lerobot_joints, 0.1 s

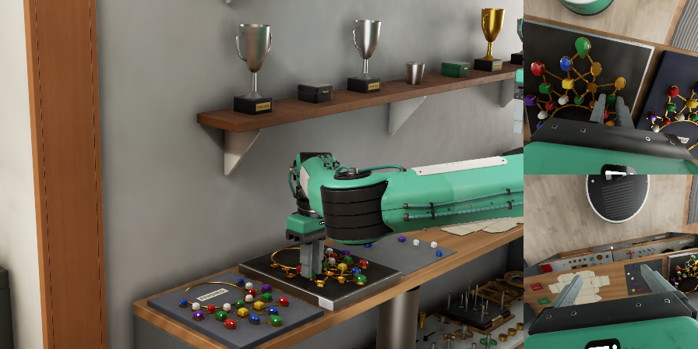R joints 111 41 -82 126 -64 98 -93, 402 -135 313, 0 0 -100, 0 100 0, 110. L joints 78 52 -87 94 82 -84 43, 616 321 39, 0 0 -100, -1 100 0, 20. Torso joints 591. Camera -387 1483 671, 68 -68 -27, -71 -71 2
{"right_j1.pos": 111.2, "right_j2.pos": 41.3, "right_j3.pos": -82.5, "right_j4.pos": 125.7, "right_j5.pos": -64.4, "right_j6.pos": 97.7, "right_j7.pos": -92.8, "right_grip.pos": 100, "left_j1.pos": 77.7, "left_j2.pos": 51.9, "left_j3.pos": -87.2, "left_j4.pos": 93.9, "left_j5.pos": 81.8, "left_j6.pos": -83.5, "left_j7.pos": 43.1, "left_grip.pos": 18, "t1.pos": 591.0}

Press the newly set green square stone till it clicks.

{"right_j1.pos": 111.2, "right_j2.pos": 41.3, "right_j3.pos": -82.5, "right_j4.pos": 125.7, "right_j5.pos": -64.4, "right_j6.pos": 97.7, "right_j7.pos": -92.8, "right_grip.pos": 100, "left_j1.pos": 78.0, "left_j2.pos": 52.0, "left_j3.pos": -87.0, "left_j4.pos": 94.1, "left_j5.pos": 82.0, "left_j6.pos": -83.9, "left_j7.pos": 43.1, "left_grip.pos": 18, "t1.pos": 591.1}
